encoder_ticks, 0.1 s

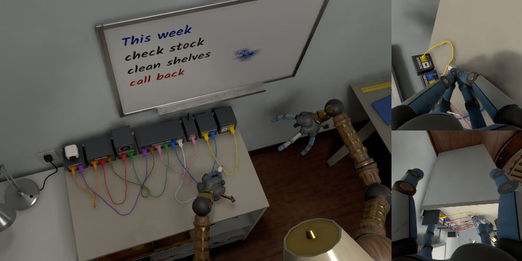R joints 60 57 -68 77 81 -91 -115, 744 -405 93, 9 50 -86, -59 73 36, 195, tips 0 -110 179, 109 0 179, 0 109 179, -109 0 179. L joints -64 -2 49 115 21 -66 22, 668 -10 23, 61 -50 -62, -79 -27 -56, 0, tips 0 8 181, 10 -1 184, 0 -11 184, -10 -2 182. Torso joints 297. Base. Camera 67 358 1755, 44 -17 -88, -29 -96 4
2735,2700,1278,2929,2972,1009,739,195,0,-110,179,109,0,179,0,109,179,-109,0,179,1314,2030,2606,3362,2291,1297,2293,0,0,8,181,10,-1,184,0,-11,184,-10,-2,182,297,0,0,2048

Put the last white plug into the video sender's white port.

2735,2700,1278,2929,2972,1009,739,195,0,-110,179,109,0,179,0,109,179,-109,0,179,1236,1953,2593,3415,2179,1336,2497,0,0,-3,176,-7,0,176,0,7,176,4,0,174,297,0,0,2048
